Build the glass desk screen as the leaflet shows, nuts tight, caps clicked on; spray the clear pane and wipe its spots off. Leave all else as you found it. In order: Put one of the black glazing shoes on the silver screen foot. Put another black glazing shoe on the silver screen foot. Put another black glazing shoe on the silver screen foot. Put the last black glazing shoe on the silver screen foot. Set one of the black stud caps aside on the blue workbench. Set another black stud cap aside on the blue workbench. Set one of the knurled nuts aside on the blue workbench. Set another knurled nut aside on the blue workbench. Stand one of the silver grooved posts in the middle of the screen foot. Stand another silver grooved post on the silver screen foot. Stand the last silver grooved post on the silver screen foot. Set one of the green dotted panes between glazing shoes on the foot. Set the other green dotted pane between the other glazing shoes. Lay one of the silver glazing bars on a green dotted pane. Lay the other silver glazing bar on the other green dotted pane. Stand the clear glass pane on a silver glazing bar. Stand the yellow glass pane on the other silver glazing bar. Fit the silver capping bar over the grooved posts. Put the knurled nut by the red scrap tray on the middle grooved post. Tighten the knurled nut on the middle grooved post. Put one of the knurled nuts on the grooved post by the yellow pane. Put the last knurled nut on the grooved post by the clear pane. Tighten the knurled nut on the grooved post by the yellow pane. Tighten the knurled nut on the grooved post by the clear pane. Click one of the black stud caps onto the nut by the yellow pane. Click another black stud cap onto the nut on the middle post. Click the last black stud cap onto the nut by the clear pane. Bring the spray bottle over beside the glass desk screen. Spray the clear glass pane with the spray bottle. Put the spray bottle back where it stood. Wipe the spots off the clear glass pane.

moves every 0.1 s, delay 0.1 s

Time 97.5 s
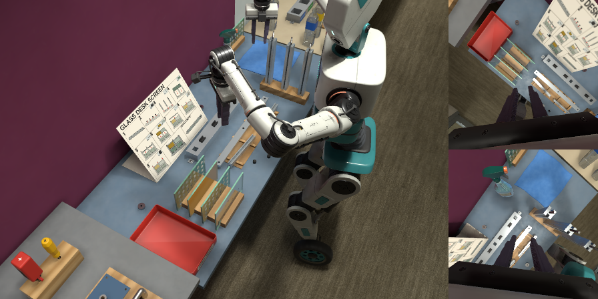C551 R535757626500600502600500501039e594712665 L497750492500600500465500594028e537708434

R493479524498500500500e510486499
R496487515e505491499
R498494507
hold
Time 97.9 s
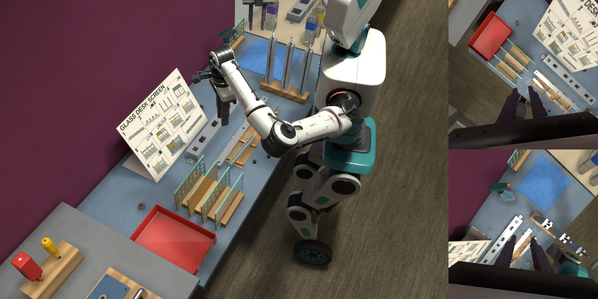C551 R533751633500600500600500501039e597708665 L497750492500600500465500594028e537708434

hold
hold
B500500498
B500500490
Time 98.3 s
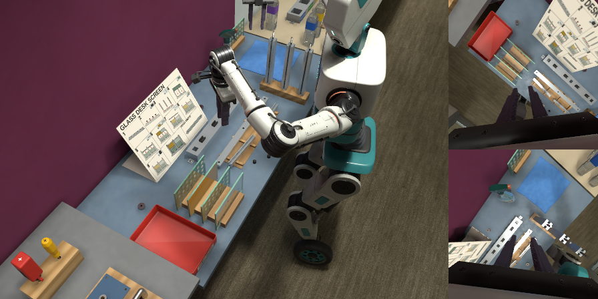C551 R533751633500600500600500501039e597708665 L497751493500600500465500594028e537708434

B500500478
R501500501 L500500501 B500500466
B500500457
R501500501499501500500 L500500501 B500500448
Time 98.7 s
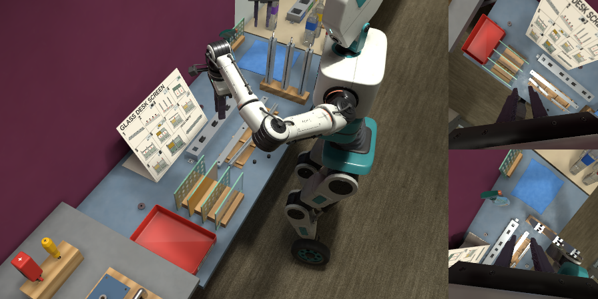C551 R543751641500600500600500492039e609708667 L493751505500600500474500597028e527708443

L500500501 B500500439
B500500432
B500500428
B500500425
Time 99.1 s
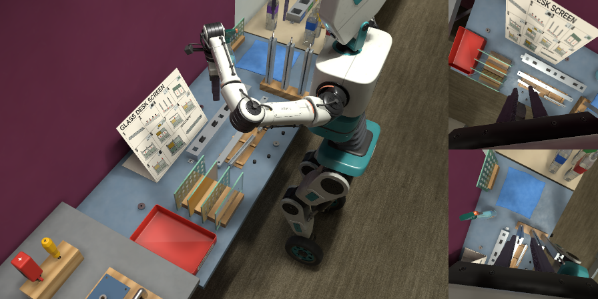C551 R563751653500600500596500474039e629708667 L490751528500600500491500600028e515708458

B500500422
L500499501 B500500422
R501500500 B500500424
L500500500 B500500428
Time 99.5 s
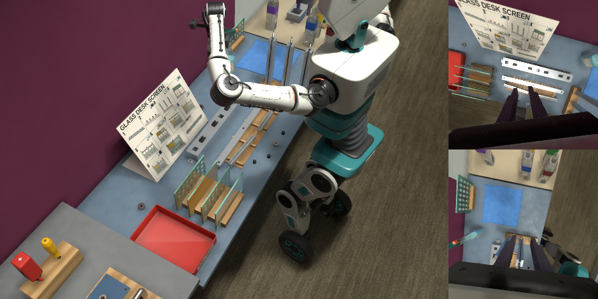C551 R596751665500600500586500449039e667708660 L493750563500600500518500598028e497708492

B500500433
B500500440
R499500500 B500500448
L500500499 B500500457
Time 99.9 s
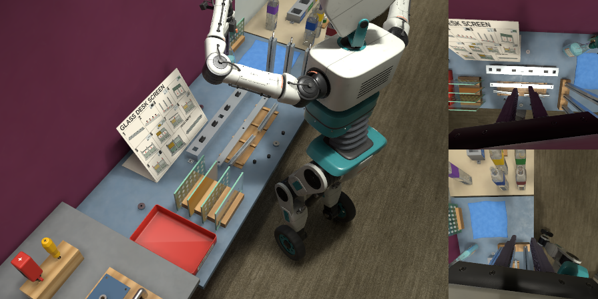C551 R618751667500600500576500436039e685708651 L499750584500600500534500594028e492708511

B500500467
B500500478
R499500500 L499500499 B500500489
hold
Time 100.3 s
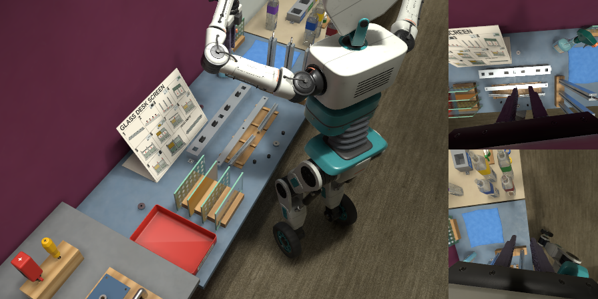C551 R630751667500600500570500429039e697708644 L504750595500600500543500590028e490708525

L499500499
hold
R500500500
hold
hold
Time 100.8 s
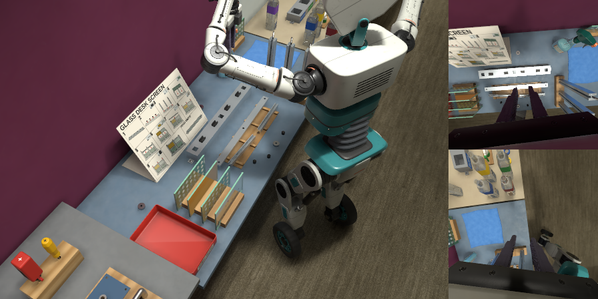C551 R629751667500600500570500429039e697708644 L504750594500600500543500590028e490708525

L497506501500499500522
L494513502500498500500
L488524504500496500500
L483533506500494500500
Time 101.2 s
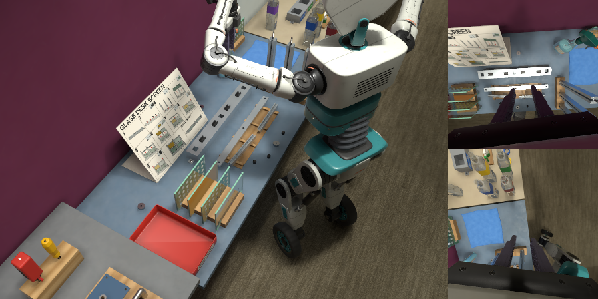C551 R629751667500600500570500429039e697708644 L502754595500600500541500591050e490710525

L480542507500493500500
L478546507500492500500
L477547508500491500500e497514499
L477547508501492500500
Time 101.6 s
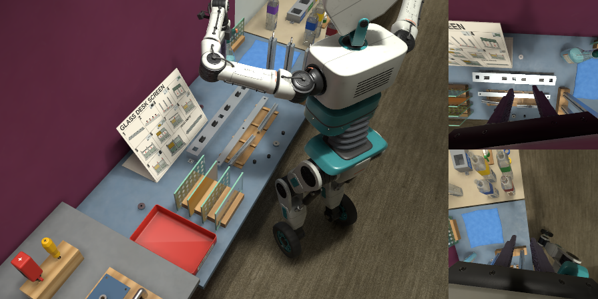C551 R629751667500600500570500429039e697708644 L492776598501600499528501596050e487718525

L477546508501492501500
L477546508500492501500
L478546508500492500500
L477547508501492500500
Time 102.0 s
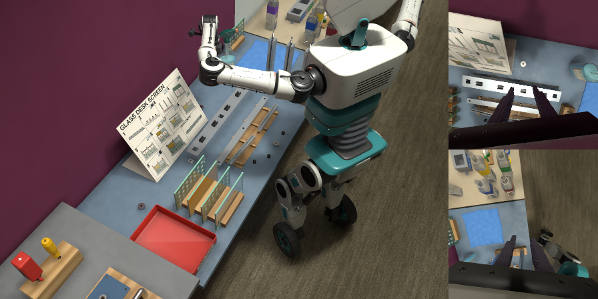C551 R629751667500600500570500429039e697708644 L482796602501600499516501599050e487726528

L477547508501492501500e501514510
L478547508501492501500
L478547508501492501500
L480547507500493500500
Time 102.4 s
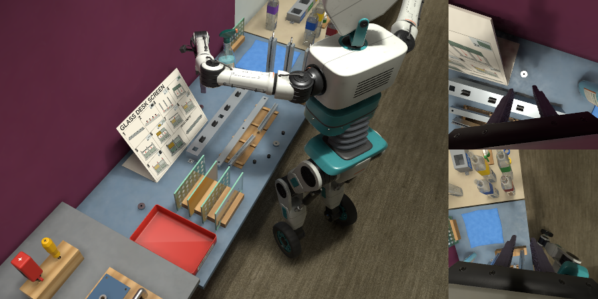C551 R629751667500600500570500429039e697708644 L472817605500600499504501600050e488733534

L487545505500495500500
L494541504501497501500
L498530502
L499518501
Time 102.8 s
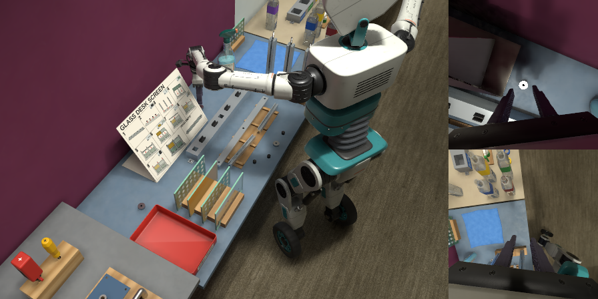C551 R629751667500600500570500429039e697708644 L468833607501600499499501600050e489741539

L500508501
L500502501
hold
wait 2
L500504500
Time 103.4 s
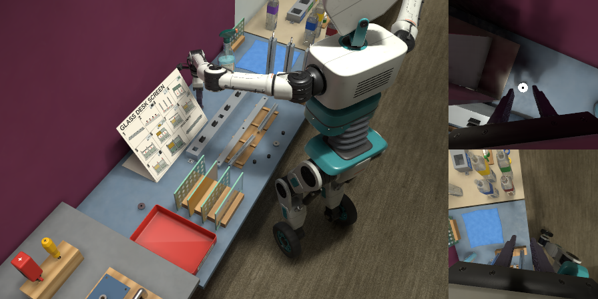C551 R629751667500600500570500429039e697708644 L468836607500600500499500600050e490743540

L500510500
L501517499e502505506
L501521499
L500518499
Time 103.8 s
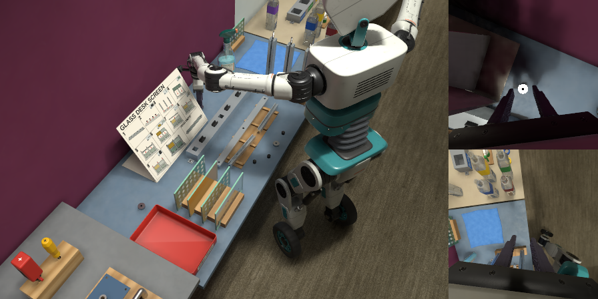C551 R629751667500600500570500429039e697708644 L468841607500600500499500600050e491745541

L500513500
hold
L500502500
hold
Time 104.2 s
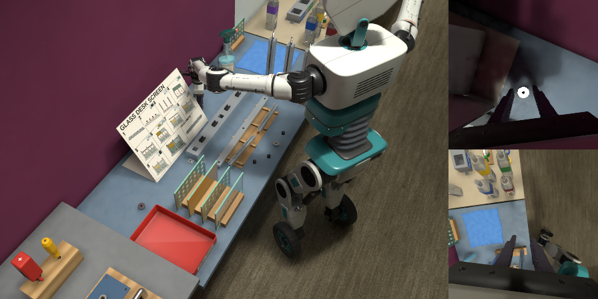C551 R629751667500600500570500429039e697708644 L468846606500600500499500600050e492748543

L500500500500500500460
L500500500500500500460
L500500500500500500460
hold
L500500500500500500470
